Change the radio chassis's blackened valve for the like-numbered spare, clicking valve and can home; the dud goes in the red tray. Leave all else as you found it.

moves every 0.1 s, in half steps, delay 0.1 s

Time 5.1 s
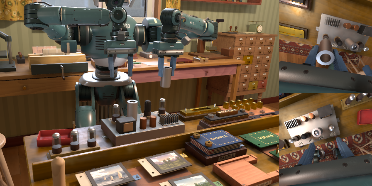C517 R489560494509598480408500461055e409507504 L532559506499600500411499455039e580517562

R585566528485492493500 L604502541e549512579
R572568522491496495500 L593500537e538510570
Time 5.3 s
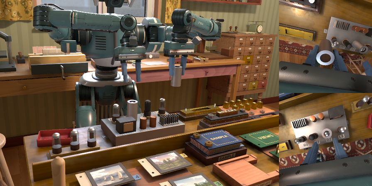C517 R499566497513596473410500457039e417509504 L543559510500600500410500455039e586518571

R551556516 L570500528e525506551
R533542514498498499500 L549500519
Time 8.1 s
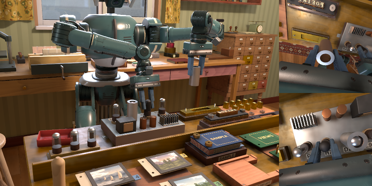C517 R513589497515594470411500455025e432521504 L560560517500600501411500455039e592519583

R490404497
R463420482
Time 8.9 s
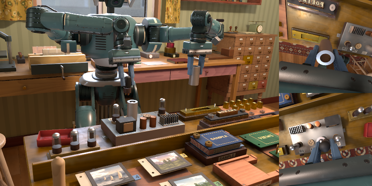C517 R490565487516594469411500455025e406510503 L559559517500600500411500455039e592519583

R397500452
R398500451
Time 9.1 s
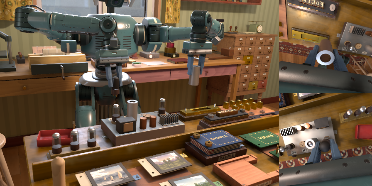C517 R479565482516594469411500455025e396511504 L559559517500600500411500455039e592519583

R400500452
R400500452
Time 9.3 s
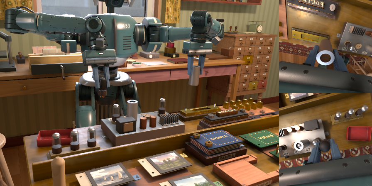C517 R468565476515594469411500455025e386512507 L559559517500600500410500455039e592519583

R400502452
R400512452e433514535
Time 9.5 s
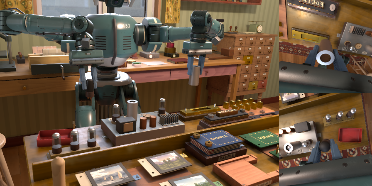C517 R458565471515594469411500455025e377514510 L559559517500600500410500455039e592519583

R406528454500500500500e442518533
R419552460e456526526
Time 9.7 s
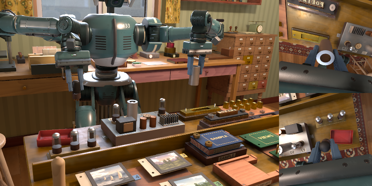C517 R447567467515594469411500455025e370516513 L559559517500600500410500455039e592519583

R437576469
R460592480
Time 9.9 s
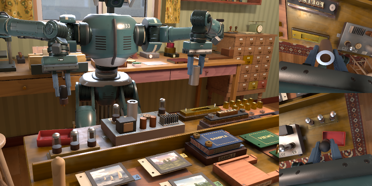C517 R438571462516594470411500455025e365518516 L559559517500600500410500455039e592519583

R479592488
R493574496
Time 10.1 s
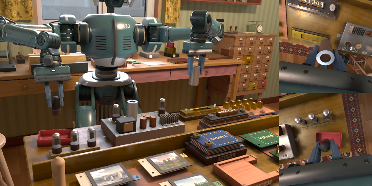C517 R434581460515594470411500455025e363522518 L559559517500600500411500455039e592519583

R500548500
R502524501
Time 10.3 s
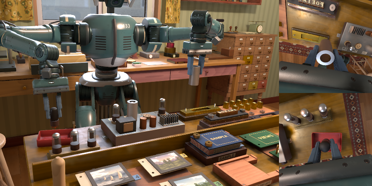C517 R433589459515594469411500455025e363525517 L559559517500600500411500455039e592519583

hold
hold
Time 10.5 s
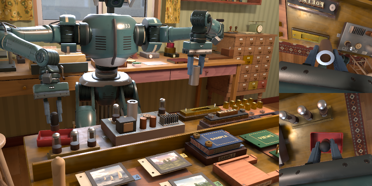C517 R433592459515594469411500455025e363526517 L559559517500600500411500455039e592519583

hold
R500514500
R500528500
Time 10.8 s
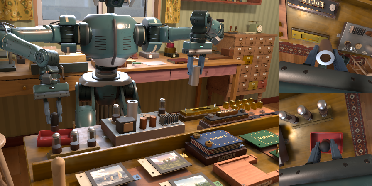C517 R433592459515594469411500455025e363526517 L559559517500600500410500455039e592519583

R500534500
R500530500
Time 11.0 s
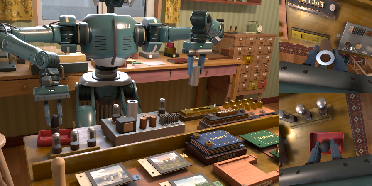C517 R433595459515594470411500455025e363528517 L559559517500600500410500455039e592519583

R500524500
R500516500
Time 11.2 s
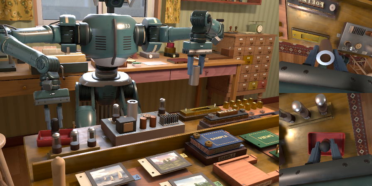C517 R433599459515594469411500455025e364529516 L559559517500600500410500455039e592519583

R500508500
hold
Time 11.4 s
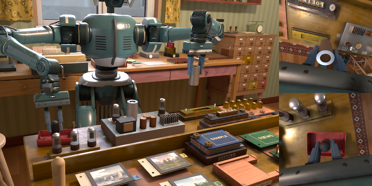C517 R433600459515594469411500455025e364529516 L559559517500600500410500455039e592519583

hold
R497504500500500500514
hold
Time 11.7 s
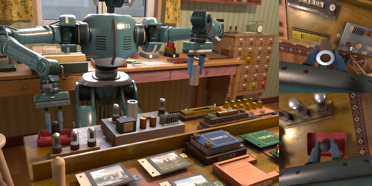C517 R433601459515594469411500455025e364530516 L559559517500600500410500455039e592519583

hold
R501498498
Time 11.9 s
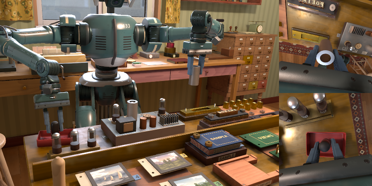C517 R433601459515594469411500455035e364530516 L559559517500600500410500455039e592519583

R503488500
R500470500
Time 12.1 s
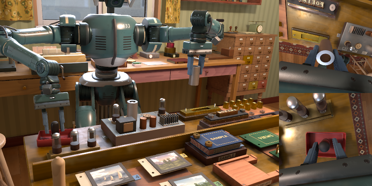C517 R433601459515594469411500455039e364530516 L559559517500600500411500455039e592519583

R500446500e496476505
R503420500e497466503
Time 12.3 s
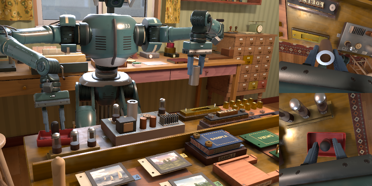C517 R433599459515594469411500455039e363529517 L559559517500600500411500455039e592519583

R521420486
R547444464
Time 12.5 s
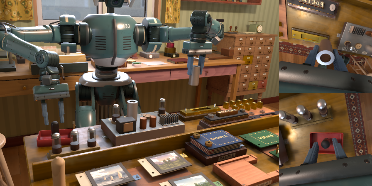C517 R433591459515594469411500455039e363525517 L559559517500600500411500455039e592519583

R569478447
R575500443
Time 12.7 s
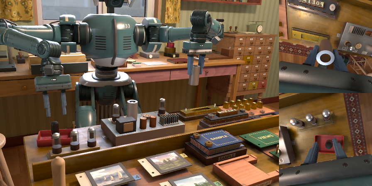C517 R437584456515594469411500455039e367523514 L559559517500600500411500455039e592519583

R564508449
R549508462
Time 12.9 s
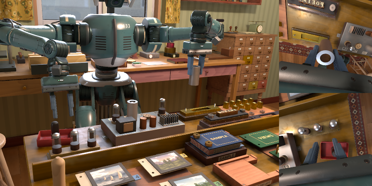C517 R445584450515594469411500455039e375523509 L559559517500600500411500455039e592519583

R525506479
R510504490
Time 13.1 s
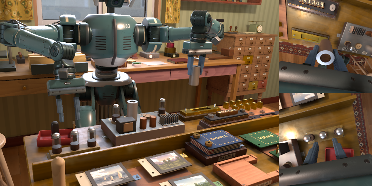C517 R450585446515594470411500455039e382524506 L559559517500600500410500455039e592519583

hold
R500500500
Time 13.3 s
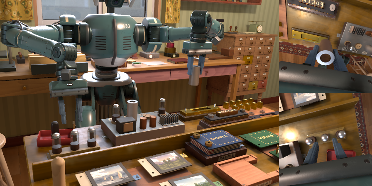C517 R452585445515594469411500455039e383524506 L559559517500600500410500455039e592519583

hold
R501508498
R503526497
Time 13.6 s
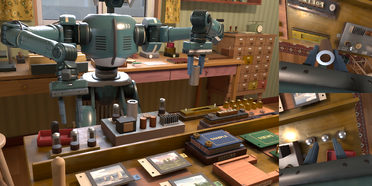C517 R452585445515594469411500455039e383524506 L559559517500600500410500455039e592519583

R505546494
R509554489
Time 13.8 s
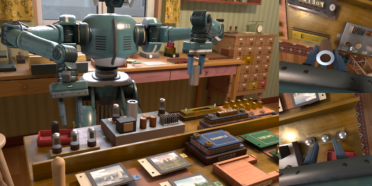C517 R452587444515594469411500455039e384525506 L559559517500600500411500455039e592519583

R510552485
R507544485
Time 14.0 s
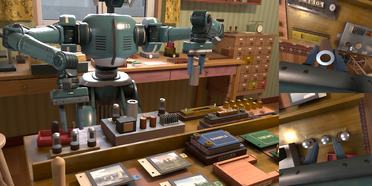C517 R453593443515594469411500455039e386528505 L559559517500600500411500455039e592519583

R506530489
R501514496
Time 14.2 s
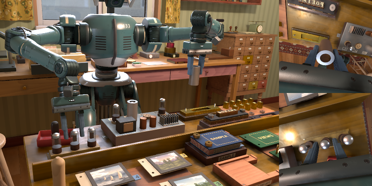C517 R454598442515594469411500455039e388530504 L559559517500600500411500455039e592519583

hold
hold
